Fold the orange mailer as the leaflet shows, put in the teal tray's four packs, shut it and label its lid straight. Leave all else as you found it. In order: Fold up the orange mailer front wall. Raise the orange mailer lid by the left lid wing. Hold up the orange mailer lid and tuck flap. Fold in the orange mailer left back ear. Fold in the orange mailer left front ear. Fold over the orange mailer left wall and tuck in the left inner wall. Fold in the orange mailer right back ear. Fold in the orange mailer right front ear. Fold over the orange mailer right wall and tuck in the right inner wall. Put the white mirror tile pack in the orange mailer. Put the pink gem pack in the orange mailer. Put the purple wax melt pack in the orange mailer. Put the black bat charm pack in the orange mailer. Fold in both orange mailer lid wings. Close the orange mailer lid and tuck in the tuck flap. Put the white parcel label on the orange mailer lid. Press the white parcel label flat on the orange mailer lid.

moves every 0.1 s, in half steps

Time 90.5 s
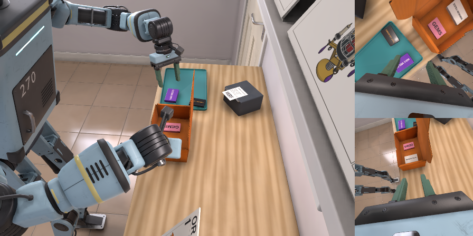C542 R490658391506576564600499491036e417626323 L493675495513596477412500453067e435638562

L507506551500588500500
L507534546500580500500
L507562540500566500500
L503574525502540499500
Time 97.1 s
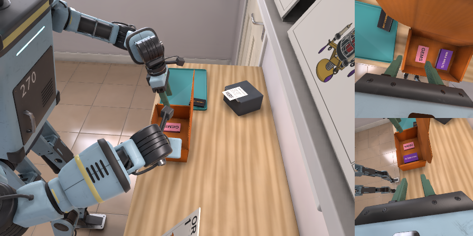C542 R490657391506576564600499491036e417626322 L493675471526596497490500401055e447647534

L545474620501510502473
L562472594501512502500
L575478572502512499477
L591506552502512499500
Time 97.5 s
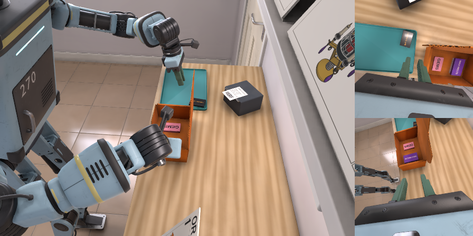C542 R490658391506576564600499491036e417626322 L508670490526597495481500402018e445640547

L597540539500512500496
L573574523500508500500
L543594511
L518592502
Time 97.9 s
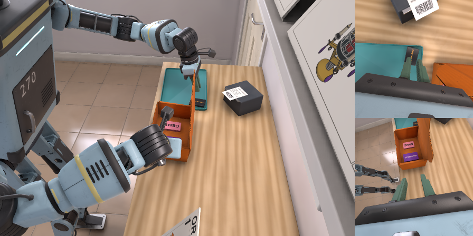C542 R490658391506576564600499491036e417626323 L521682495525596493476499403015e446641543

L501584502
L496568500
hold
hold
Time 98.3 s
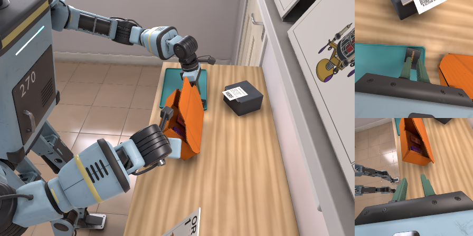C542 R490658391506576564600499491036e417626323 L522691495526596491477497403015e445645542

hold
hold
hold
hold
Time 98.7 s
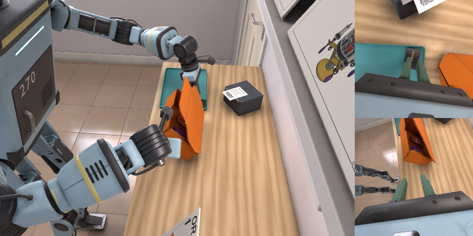C542 R490658391506576564600499491036e417626323 L522691495526596491477497403015e444645542

hold
L496516500
L496512500
L497508499
L497504499
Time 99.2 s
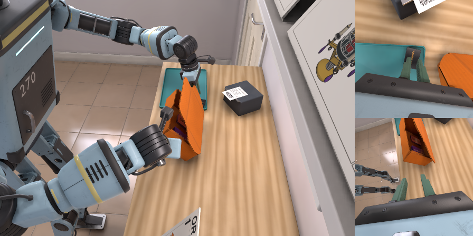C542 R490658391506576564600499491036e417626323 L522691495525596491477497403015e445645542

L497502499
L498502501
L497500499
L497500499
